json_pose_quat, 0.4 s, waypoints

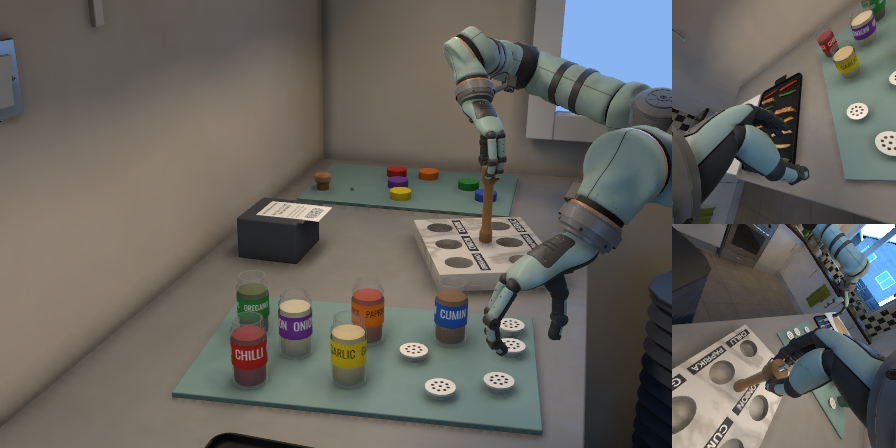R 462 -228 162, 0 0 -100, 22 97 0, 22, tips 12 20 105, 20 56 106, 5 55 106. L 698 240 137, 0 0 -100, -100 0 0, 55, tips 12 -5 104, 20 -73 106, 5 -73 105. Base. Camera 1140 850 530, -33 -88 -35, -93 36 -1
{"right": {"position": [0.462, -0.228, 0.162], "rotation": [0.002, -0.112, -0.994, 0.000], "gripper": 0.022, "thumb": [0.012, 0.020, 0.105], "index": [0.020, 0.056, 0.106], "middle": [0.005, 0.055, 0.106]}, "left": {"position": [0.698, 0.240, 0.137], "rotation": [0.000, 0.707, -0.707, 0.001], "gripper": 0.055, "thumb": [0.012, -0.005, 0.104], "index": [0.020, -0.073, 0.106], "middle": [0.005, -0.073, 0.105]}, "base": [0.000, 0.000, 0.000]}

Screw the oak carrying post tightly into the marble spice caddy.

{"right": {"position": [0.461, -0.228, 0.162], "rotation": [0.000, -0.512, -0.859, -0.001], "gripper": 0.005, "thumb": [0.015, 0.038, 0.100], "index": [0.019, 0.047, 0.103], "middle": [0.005, 0.049, 0.102]}, "left": {"position": [0.696, 0.240, 0.138], "rotation": [0.000, 0.707, -0.707, 0.002], "index": [0.020, -0.073, 0.105], "middle": [0.005, -0.074, 0.105]}}
